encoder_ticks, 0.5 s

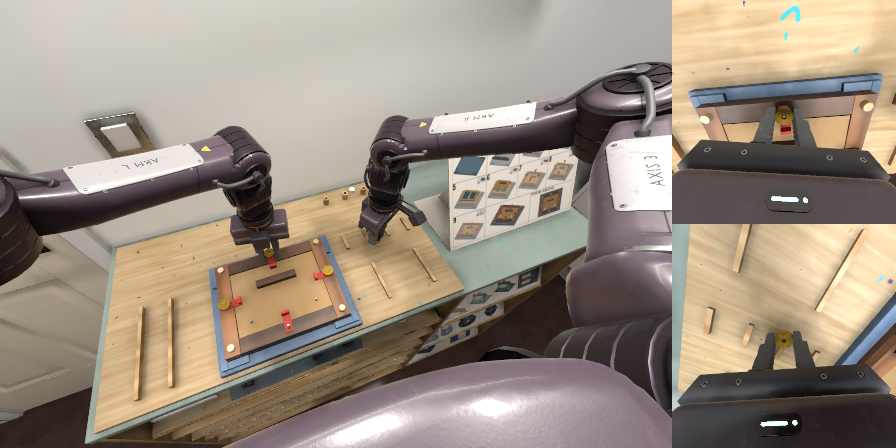R joints 102 48 -124 97 -64 5 -72, 487 -271 53, 0 0 -100, -50 86 0, 24. L joints 94 4 -111 72 -72 10 149, 519 -6 74, 0 1 -100, -17 -98 -1, 23. Torso joints 817. Base. Camera 129 -29 632, 58 -22 -78, -35 -94 0
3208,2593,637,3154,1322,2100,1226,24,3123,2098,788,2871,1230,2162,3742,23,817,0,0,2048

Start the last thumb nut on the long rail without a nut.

3317,2615,660,3284,1238,2136,1178,0,3122,2098,787,2871,1231,2162,3741,0,818,0,0,2048
